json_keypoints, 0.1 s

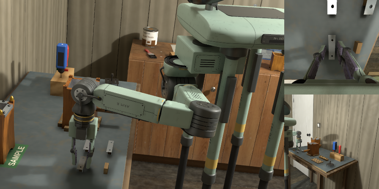R 599 217 49, 0 0 -100, -97 26 0, 34. Base. Camera 743 1423 816, -24 -89 -39, -97 21 10
{"arm": {"points": [599.4, 217.1, 169.1, 625.1, 210.2, 49.0, 573.4, 223.9, 49.1]}, "base": [0.0, 0.0, 0.000]}

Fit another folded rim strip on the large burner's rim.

{"arm": {"points": [599.2, 217.2, 169.0, 615.4, 212.8, 49.0, 583.0, 221.4, 49.1]}, "base": [-0.3, 0.0, 0.000]}
